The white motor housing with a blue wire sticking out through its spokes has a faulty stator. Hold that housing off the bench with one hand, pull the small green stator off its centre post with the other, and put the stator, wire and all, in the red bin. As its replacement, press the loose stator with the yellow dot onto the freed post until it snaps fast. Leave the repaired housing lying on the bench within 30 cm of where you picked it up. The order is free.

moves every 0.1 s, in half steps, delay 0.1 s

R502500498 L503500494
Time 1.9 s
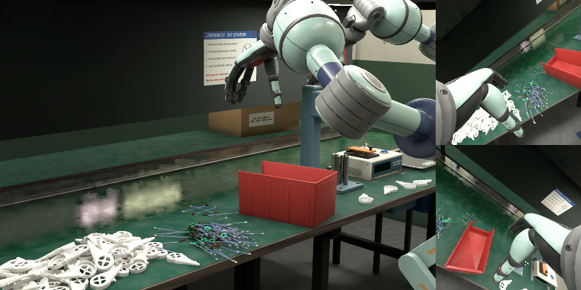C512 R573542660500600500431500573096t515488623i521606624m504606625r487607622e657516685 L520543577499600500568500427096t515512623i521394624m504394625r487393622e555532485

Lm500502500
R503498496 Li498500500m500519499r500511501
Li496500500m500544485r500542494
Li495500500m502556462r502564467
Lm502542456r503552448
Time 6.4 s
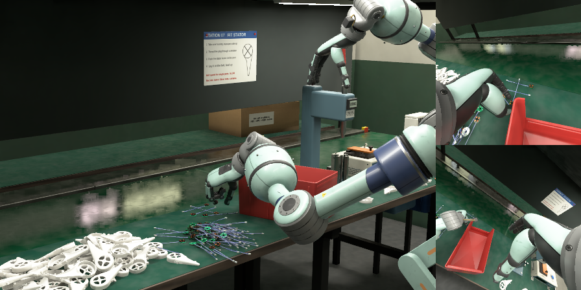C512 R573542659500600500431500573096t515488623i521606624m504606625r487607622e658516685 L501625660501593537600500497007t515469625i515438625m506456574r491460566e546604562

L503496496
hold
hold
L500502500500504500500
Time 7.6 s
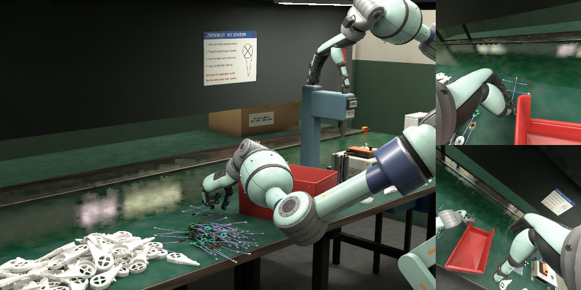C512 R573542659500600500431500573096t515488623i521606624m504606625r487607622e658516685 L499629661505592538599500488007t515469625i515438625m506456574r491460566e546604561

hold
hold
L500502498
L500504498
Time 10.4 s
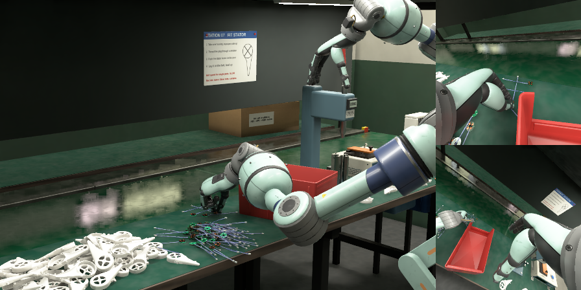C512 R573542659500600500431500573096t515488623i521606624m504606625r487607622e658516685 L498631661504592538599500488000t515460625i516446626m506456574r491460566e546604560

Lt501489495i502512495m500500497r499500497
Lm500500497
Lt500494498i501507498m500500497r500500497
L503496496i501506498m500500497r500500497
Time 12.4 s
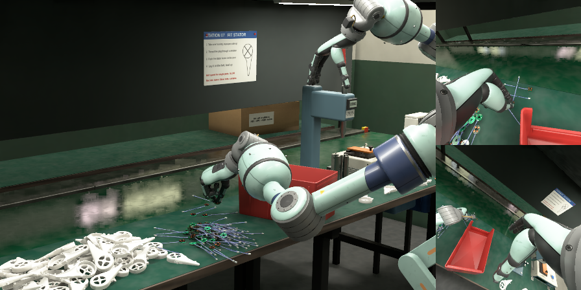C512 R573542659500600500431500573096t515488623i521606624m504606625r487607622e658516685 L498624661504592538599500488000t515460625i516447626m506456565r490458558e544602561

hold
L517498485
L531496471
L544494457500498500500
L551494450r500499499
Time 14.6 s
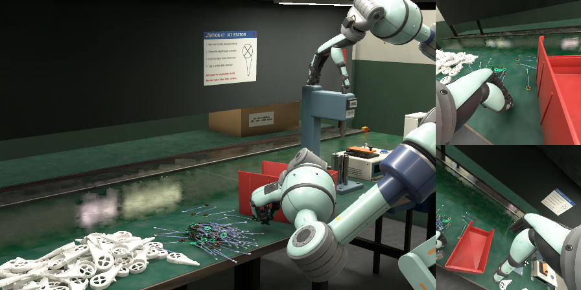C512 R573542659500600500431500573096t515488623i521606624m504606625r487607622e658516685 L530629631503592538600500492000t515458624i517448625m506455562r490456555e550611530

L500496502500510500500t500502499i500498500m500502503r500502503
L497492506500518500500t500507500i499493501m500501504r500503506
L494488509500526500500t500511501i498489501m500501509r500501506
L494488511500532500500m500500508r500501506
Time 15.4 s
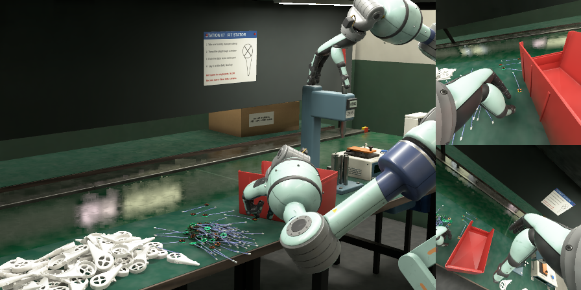C512 R573542659500600500431500573096t515488623i521606624m504606625r487607622e658516685 L528626636518593533589499454009t515470624i515436626m506456573r490460566e545604527

L494492513500536500500t500499500
L494494513500534502500
L493496515500534500500
L493500515500536500500
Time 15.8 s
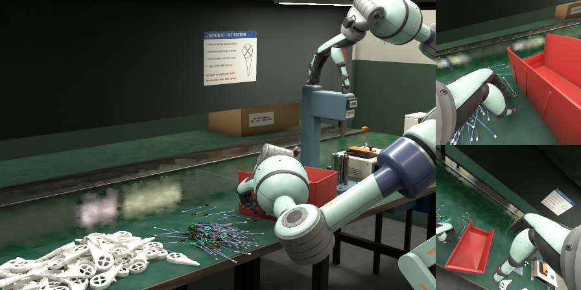C512 R573542659500600500431500573096t515488623i521606624m504606625r487607622e658516685 L526625639526593527574499432008t515469624i515436626m507456574r490460566e543600528

L493502515502536500500
L493504515502534500500
L493506517500534500500
L495506517500534500500
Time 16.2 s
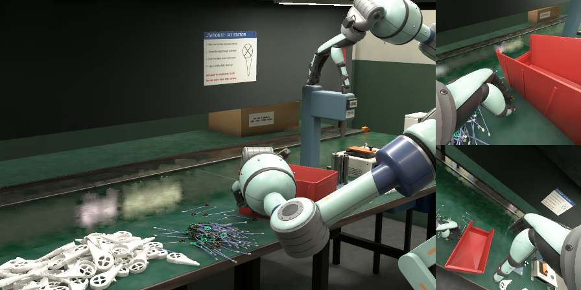C512 R573542659500600500431500573096t515488623i521606624m504606625r487607622e658516685 L525626643532593519553499415008t515469624i515436626m507456574r490460566e541599532

L496504513502528500500
L497502508502520500500
L499500504500512500500
hold
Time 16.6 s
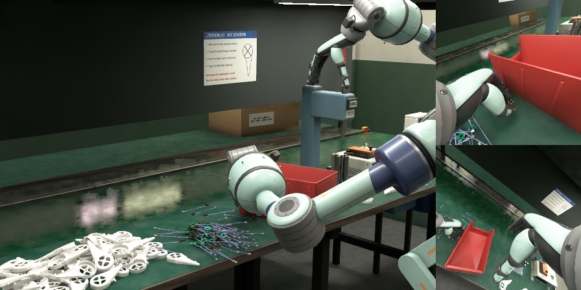C512 R573542660500600500431500573096t515488623i521606624m504606625r487607622e658516685 L524627645535593515539500408008t515469624i515436626m507456574r490460566e540598536

hold
L503498496
Le498498514
hold
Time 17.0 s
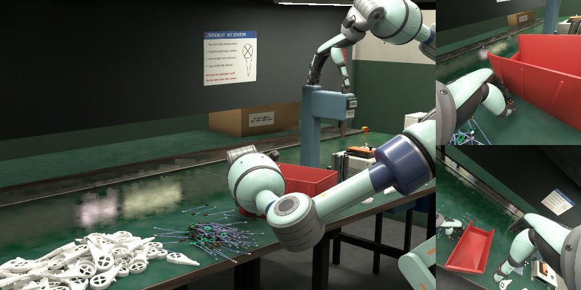C512 R573542660500600500431500573096t515488623i521606624m504606625r487607622e658516685 L524627645535593514538500408008t515469624i515436626m507456574r490460566e540598536

hold
hold
L500502502
L499508504
L499510504
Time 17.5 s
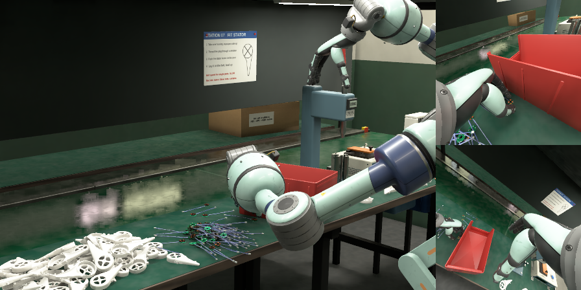C512 R573542659500600500431500573096t515488623i521606624m504606625r487607622e658516685 L524628645535593514539499408008t515469624i515436626m507456574r490460566e540598537

L499510504
L499508506
L501506506
L502504502
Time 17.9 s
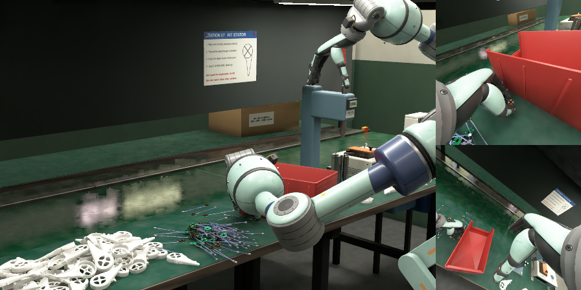C512 R573542659500600500431500573096t515488623i521606624m504606625r487607622e658516685 L523630647535593514539499408008t515469624i515436626m507456574r490460566e540599539

L502504500
L502504498
L502504498
hold
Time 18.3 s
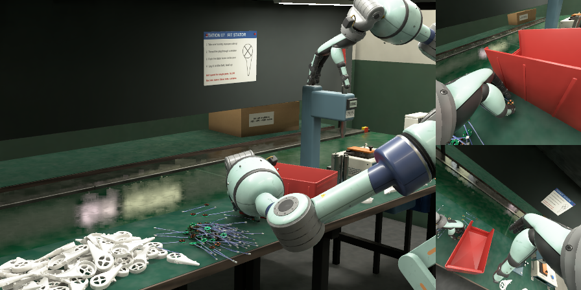C512 R573542659500600500431500573096t515488623i521606624m504606625r487607622e658516685 L523632647535593514538500408008t515469624i515436626m507456574r490460566e541599539

hold
Lt500499500i500502500
Lt500496500i501506500
hold
Lt500496500i501507499
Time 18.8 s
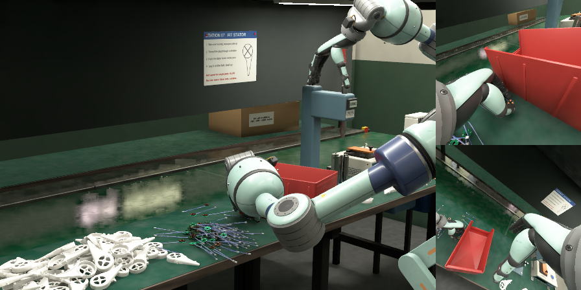C512 R573542659500600500431500573096t515488623i521606624m504606625r487607622e658516685 L523632647535593514539500408004t515466624i516440626m507456574r490460566e541599539

Lt500496500i501507499
Lt500499500i500503499
Lt500494498i500507498m500500499r500500499
Li501507497m500500497r500499498
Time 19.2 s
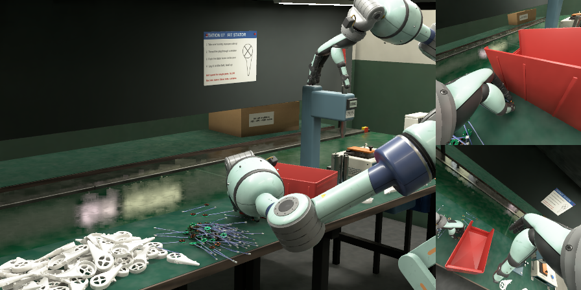C512 R573542659500600500431500573096t515488623i521606624m504606625r487607622e658516685 L523632647535593514539500408001t515466625i516443626m507456574r490460566e541599539

Lt500493498i501508498r500500497
Lt500494498i501507498m500500497r500500497
Lt500494498m500500497r500500497
Lt500493498i501508497m500500497r500500497
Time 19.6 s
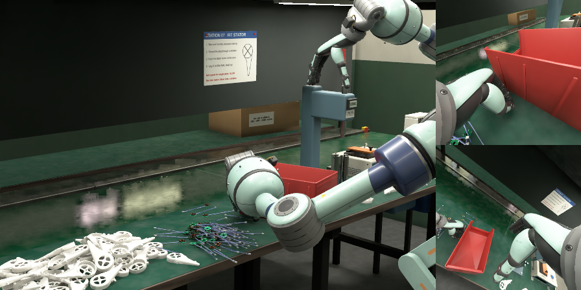C512 R573542659500600500431500573096t515488623i521606624m504606625r487607622e658516685 L523632647535593514539500408000t516462623i516447625m507456571r490460562e541599539

Lt500492497i501509496m500500497r500499497
Lt501491497i502510496m500500497
L503496496t500490496i502511495m500500497r500499498
L503490492i502512495m500500497r500499498
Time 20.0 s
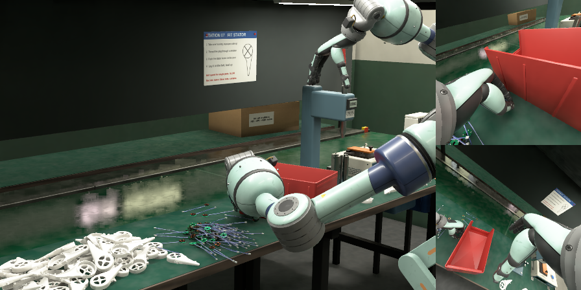C512 R573542659500600500431500573096t515488623i521606624m504606625r487607622e658516685 L523632647535593514539500408000t516461623i517447625m507456567r490459559e541599539

L507486483t500491497i501510496m500500497r500499498
L511486471t501495499i501505499r500499498
L515490460t501497499i501503499m500499499r500499499
L518494452
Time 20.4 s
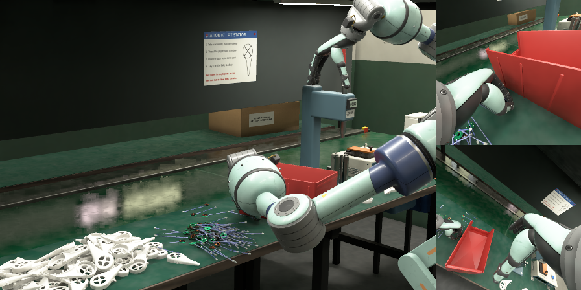C512 R573542660500600500431500573096t515488623i521606624m504606625r487607622e658516685 L525629642535593514539500408000t515462624i517448625m507456564r490457556e540598533

L519498448m500500501r500500501
L518502450
L514506464
L508510479
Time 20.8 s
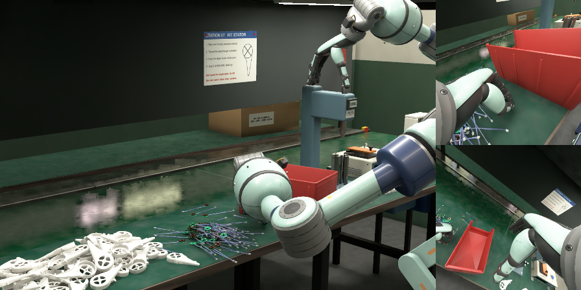C512 R573542659500600500431500573096t515488623i521606624m504606625r487607622e658516685 L528630632535593514539500408000t515462623i517447625m507456565r490457557e541596522

L504508490
L503506494
hold
hold
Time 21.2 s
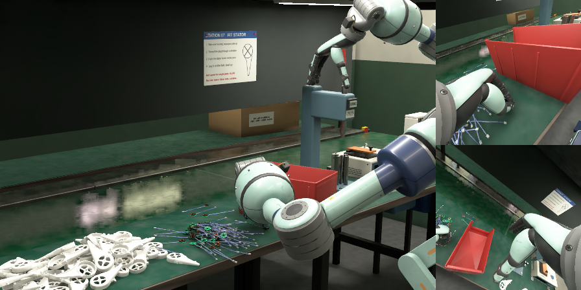C512 R573542660500600500431500573096t515488623i521606624m504606625r487607622e658516685 L529631631535593514539500408000t515462623i517447625m507456565r490457557e542596521

Li500503499m500500501r500500501
Lt500499500i499500500m500500502r500501502
Lt500505501i499494501r500502506
L502498498t500508501i499490501m500501507r500502507
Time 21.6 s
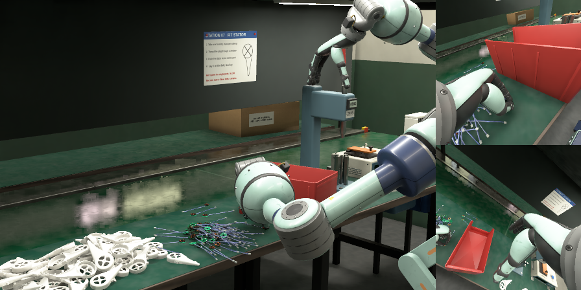C512 R573542659500600500431500573096t515488623i521606624m504606625r487607622e658516685 L529631631535593514538500408000t515462623i516447625m507456566r490459560e542596521

Lt500509501i499489501m500500505r500501506
Lt499507501m499499504
Lt499502500i499497500m499500502
Lm500500502
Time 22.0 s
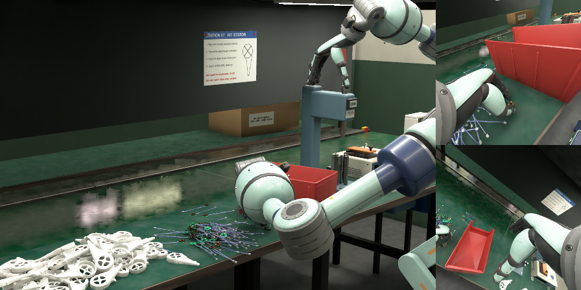C512 R573542659500600500431500573096t515488623i521606624m504606625r487607622e658516685 L529631631535593514538499408010t515471624i515436626m506456572r490460566e542596521

Lt500499500
Lm500500501
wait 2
L500490498
L500478498
L499462496
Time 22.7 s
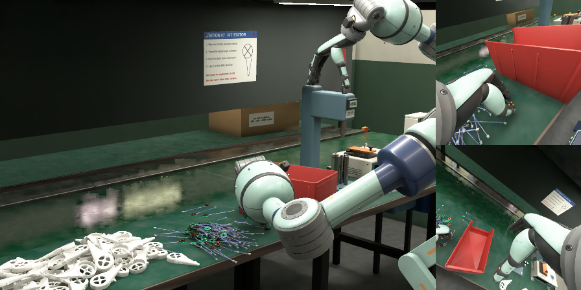C512 R573542659500600500431500573096t515488623i521606624m504606625r487607622e658516685 L529629631535593514538500408009t515470624i515436626m506456574r490460566e541596521

L495450491
L487430484
L478416476502502502500
L462426461501510508500
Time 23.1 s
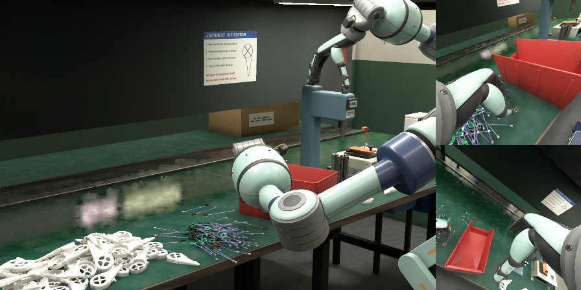C512 R573542660500600500431500573096t515488623i521606624m504606625r487607622e658516685 L526615628534593514538500408009t515470624i515436626m506456574r490460566e539590520

L448446449500518512500
L439468443499522516500
L437488441501526520500
L437496439501528520500
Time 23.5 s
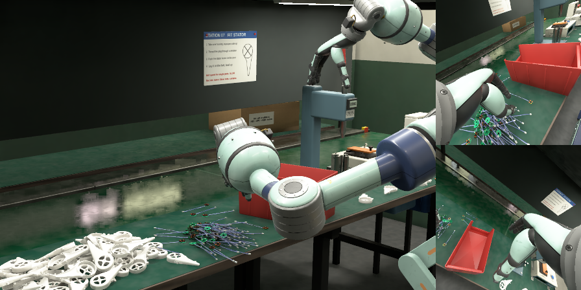C512 R573542659500600500431500573096t515488623i521606624m504606625r487607622e658516685 L512608617525596510522504403009t515470624i515436626m506456574r490460566e538584515

L437500439501526520500
L439500439501526520500
L439500439500528522500
L439500439500528522500
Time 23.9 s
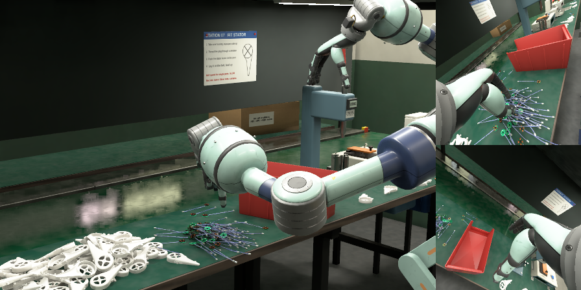C512 R573542659500600500431500573096t515488623i521606624m504606625r487607622e658516685 L498608604511599506501506400009t515470624i515436626m506456574r490460566e538581512

L437500439498526522500
L439500439499526520500
L439500439501528520500
L440500437500528522500
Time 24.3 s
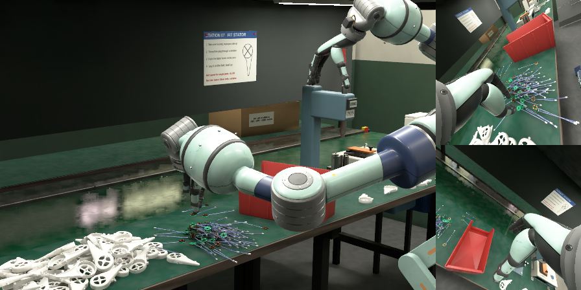C512 R573542659500600500431500573096t515488623i521606624m504606625r487607622e658516685 L483608591497600505480505402009t515470624i515436626m506456574r490460566e538579512

L443500440500526522500
L454500450499522518500
L467500464500516512500
L485500481
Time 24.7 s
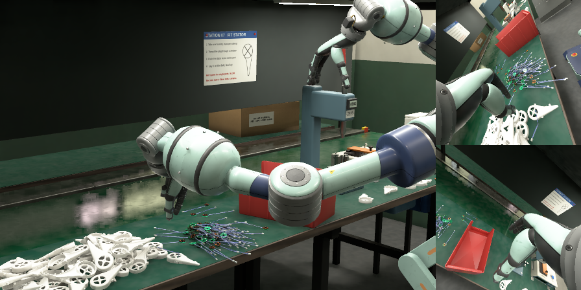C512 R573542659500600500431500573096t515488623i521606624m504606625r487607622e658516685 L472608580485599508463502407009t515470624i515436626m506456574r490460566e536577514

hold
L505500497500500502500
hold
hold
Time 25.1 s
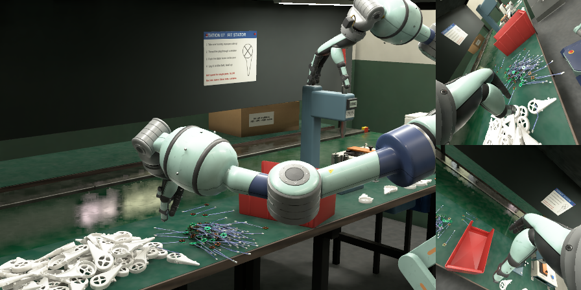C512 R573542659500600500431500573096t515488623i521606624m504606625r487607622e658516685 L472608580484598507462501407009t515470624i515436626m506456574r490460566e536577514

hold
hold
hold
L505502497
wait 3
Lt500502500i500498500m500500501
Lt500510502i500488502m500500510
